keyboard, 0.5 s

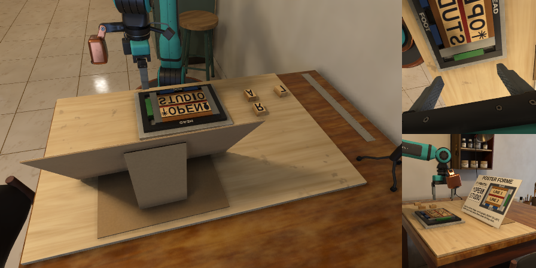R -162 423 662, -2 100 -1, 25 0 -97, 98. Camera 593, 2 71 70, 100 -3 0

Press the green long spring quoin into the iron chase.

esc
